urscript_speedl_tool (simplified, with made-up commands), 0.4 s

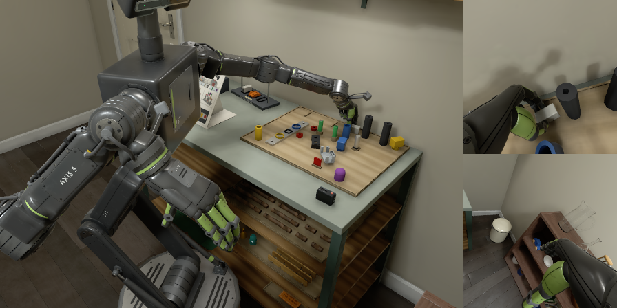R -60 443 448, 0 100 0, 96 0 -27, 96, tips 15 -12 123, 21 106 124, 4 106 125, -13 107 122, -28 104 102. L 501 764 1371, 15 98 -10, -51 -1 -86, 20, tips 15 -29 124, 24 -63 125, 6 -63 125, -10 -40 65, -21 -39 59. Base. Camera 801, -1 55 84, 100 1 0

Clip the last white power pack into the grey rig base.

right: speedl(in_tool([0.000, 0.000, 0.000, 0.00, 0.00, 0.00]), a=5)
right: rq_move(0)
right: set_thumb([0.000, 0.000, 0.000])
right: set_index([0.000, 0.000, 0.000])
right: set_middle([0.000, 0.000, 0.000])
right: set_ring([0.000, 0.000, 0.000])
right: set_little([0.000, 0.000, 0.000])
left: speedl(in_tool([-0.001, -0.003, -0.051, 0.00, 0.00, -0.02]), a=5)
left: rq_move(248)
left: set_thumb([0.007, -0.042, -0.026])
left: set_index([-0.004, 0.026, -0.011])
left: set_middle([-0.001, 0.024, -0.014])
left: set_ring([0.000, 0.000, -0.007])
left: set_little([0.002, -0.001, -0.006])
set_base([0.000, 0.000, 0.000])
